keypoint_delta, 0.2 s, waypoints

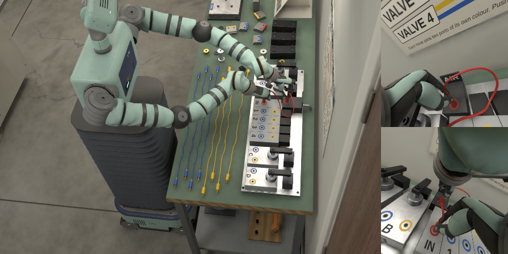R 120 1525 1237, 11 95 30, 94 -1 -33, 0, tips 13 29 105, 14 46 105, 5 37 61. L 219 1525 1236, 10 95 -29, -95 1 -32, 0, tips 13 -32 104, 13 -48 105, 5 -37 58. Base. Camera 1615, -11 80 59, 99 13 0

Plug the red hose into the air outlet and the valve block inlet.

R501514498499500500499500500t500506498i501495498m500500497 L502514501498500500498500500t500491497i501508497m500500497 B500500500
